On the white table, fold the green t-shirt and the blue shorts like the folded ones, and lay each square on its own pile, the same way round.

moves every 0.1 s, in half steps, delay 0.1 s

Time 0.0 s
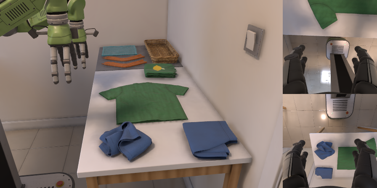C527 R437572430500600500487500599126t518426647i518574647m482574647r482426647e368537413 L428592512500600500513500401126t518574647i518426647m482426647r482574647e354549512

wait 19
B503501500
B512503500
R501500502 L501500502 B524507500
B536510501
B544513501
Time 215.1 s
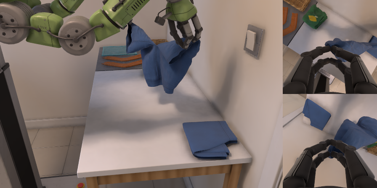C527 R537552441533591525440500580000t519496647i518505647m482509645r482493645e454540417 L481552514534591526561500421000t519508644i518494642m482495642r482505642e398541507

hold
hold
hold
hold
hold
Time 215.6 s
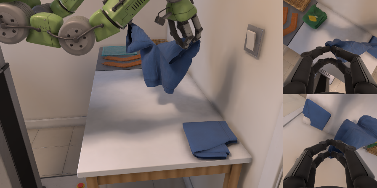C527 R537552441533591525440500580000t519496647i518505647m482509645r482493645e454540417 L481552514534591526561500421000t519508644i518494642m482495642r482505642e398541507

hold
hold
hold
hold
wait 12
R489498498500502500500 L488498501498502501500
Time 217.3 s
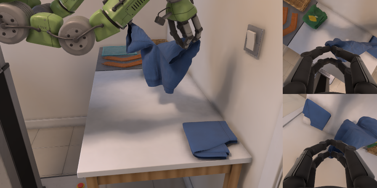C527 R537552441533591525440500580000t519496647i518505647m482509645r482493645e454540417 L481552514534591526561500421000t519508644i518494642m482495642r482505642e398541507

R479498497498504501500 L481498503497506502500e491502504
R473498496497504502500 L476500504495506503500e491506504
R472496497 L473502503496504505500e491504501
R472498497499504503500 L473502503498504504500e487500502
R471500496498504504500 L476502504498506504500
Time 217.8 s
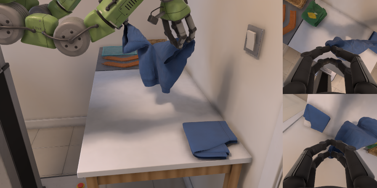C527 R530552440532592523442500582000t519496647i518505647m482509645r482493645e449541417 L475552514532592521557499418000t519508644i518494642m482495642r482505642e395541508

R472500494498504504500 L476504504497506507500
R471502496498504504500 L473504503497506507500
R469500497498504504500 L472504504496508505500
R466500496497504502500 L473506506496508505500
R466502496497504502500 L473506506496506505500e484502501
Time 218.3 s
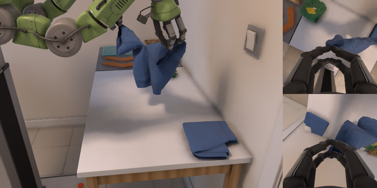C527 R523553439530593520445500584000t519496647i518505647m482509645r482493645e445542417 L469553515529594517552499414000t519508644i518494642m482495642r482505642e390540508

R466502496498504504500e488502501 L470508506497506507500e483502499
R466502496498506504500 L467510505497506507500
R466504496498506504500 L466512503497506507500
R463502496498504504500 L466514503497506507500
R462502497496504505500 L465516504497506507500
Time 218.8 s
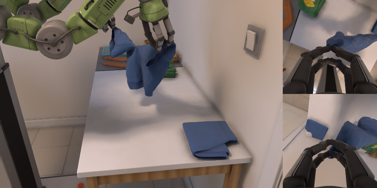C527 R513554438528595516449500586000t519496647i518505647m482509645r482493645e437543417 L460557517524596512546500411000t519508644i518494642m482495642r482505642e382541508

R459504496496506505500 L467518505496506505500
R455508497499506506500 L471520507496506505500
R452510496499506506500 L480520506497506507500
R452510496497506507500 L489522505499506506500
R452514496497504507500 L497524507499504503500
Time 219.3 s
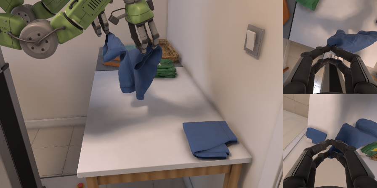C527 R501556437524596512454500589000t519496647i518505647m482509645r482493645e426542415 L454563518519598508541500409000t519508644i518494642m482495642r482505642e377542507

R453516495498504504500 L506526508
R459518496498506504500 L511526509498502501500
R466518499497506507500 L516528509
R477520501497506507500 L520530508501502502500
R487522502498504504500e481490496 L524532508
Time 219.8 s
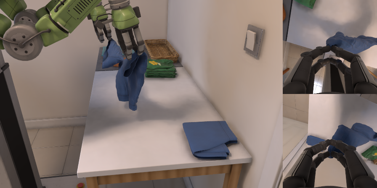C527 R491561436521597509458500591000t519496647i518505647m482509645r482493645e418543414 L457570520518598507539499408000t519508644i518494642m482495642r482505642e379546507

R499528503499504503500e486498497 L527532508498500501500e520514501
R508532504e500512500 L526532509498502501500e518508502
R514538507500502500500e507518503 L526530509e518510502
R518540509500502500500e509518503 L524530508500502500500e510504501
R523542509 L523530509
